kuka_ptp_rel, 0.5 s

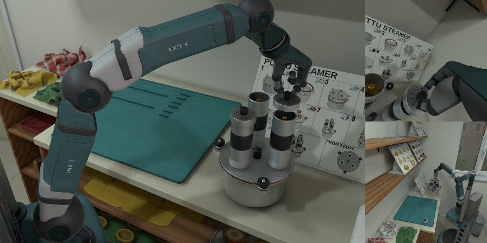R joints 10 13 65 64 0, 622 -81 329, 0 0 -100, 99 -17 0, 8, tips 16 30 124, 16 60 125, 6 45 63. Torso joints 474. Base. Camera 60 -690 781, 35 75 -56, 90 -43 -2

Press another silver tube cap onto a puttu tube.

PTP_REL {A1 0.16, A2 -0.82, A3 3.26, A4 -2.45, A5 -0.12}
GRIP(0.0)
